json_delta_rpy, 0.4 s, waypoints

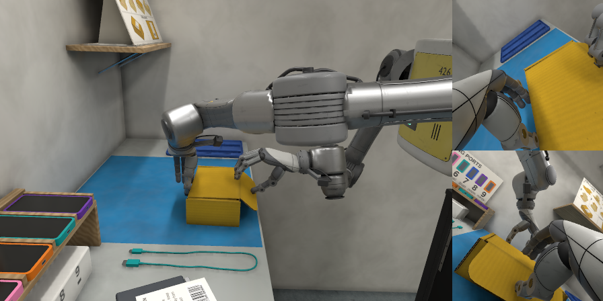R 531 -60 932, 69 -3 -72, 72 -3 69, 48, tips 13 19 134, 25 83 135, 7 83 136, -11 83 131. L 694 -65 917, 0 0 -100, -13 99 0, 53, tips 13 -16 134, 25 -85 135, 6 -86 135, -12 -86 132. Base. Camera 591 745 1316, 0 -94 -34, -100 -1 3

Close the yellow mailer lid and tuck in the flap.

{"right": {"position": {"x": 12.2, "y": 0.0, "z": 4.8}, "rotation": {"roll": -0.1, "pitch": -4.2, "yaw": 0.0}, "grip": 0.51, "thumb": {"thumb_x": -0.9, "thumb_y": -5.4, "thumb_z": 0.3}, "middle": {"middle_x": 0.0, "middle_y": 0.4, "middle_z": -0.1}}, "left": {"position": {"x": 0.3, "y": -0.1, "z": -0.4}, "rotation": {"roll": 0.0, "pitch": 0.0, "yaw": 0.1}, "grip": 0.51, "thumb": {"thumb_x": -0.3, "thumb_y": -0.3, "thumb_z": 0.0}, "middle": {"middle_x": 0.0, "middle_y": -0.1, "middle_z": -0.7}, "ring": {"ring_x": 0.0, "ring_y": -0.1, "ring_z": 0.0}}, "base": {"forward": 0.0, "left": 0.1, "turn_left": 0.0}}
